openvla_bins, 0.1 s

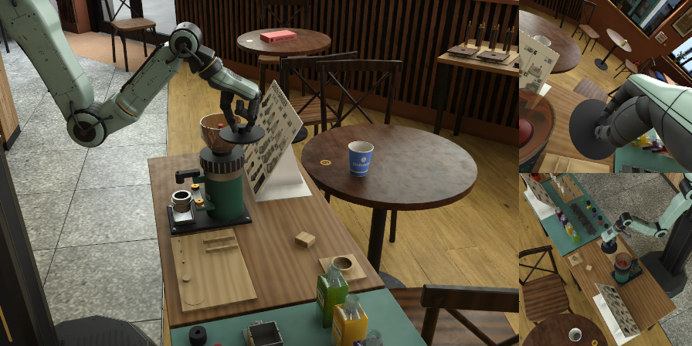R -43 -122 1306, 3 88 47, 100 -4 1, 7, tips 19 36 149, 21 70 150, 8 54 75, -14 52 67. Base. Camera 1680, -1 -87 -49

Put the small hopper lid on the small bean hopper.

117 116 143 127 126 128 0 128 128 128 128 128 128 128 128 128 128 128 128 128 128 128
